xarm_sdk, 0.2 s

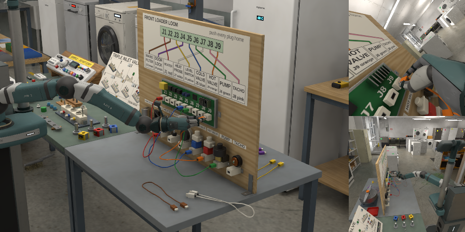R 685 631 255, 17 98 3, 98 -17 4, 4, tips 15 34 124, 15 61 125, 7 45 62. Base. Camera 2252 -741 995, -74 58 -33, 62 78 -1
arm.set_servo_cartesian([685.4, 631.3, 255.2, 54.1, -86.8, -154.1])
arm.set_gripper_position(37)
arm.move_thumb(15.3, 34.0, 124.3)
arm.move_index(15.4, 61.4, 125.3)
arm.move_middle(6.9, 45.1, 62.3)
base.move(0.0, 0.0, 0.0)

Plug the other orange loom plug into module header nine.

arm.set_servo_cartesian([685.4, 633.0, 257.0, 40.9, -87.1, -140.9])
arm.set_gripper_position(0)
arm.move_thumb(16.8, 53.0, 116.8)
arm.move_index(18.9, 41.9, 117.8)
arm.move_middle(6.8, 45.1, 62.4)
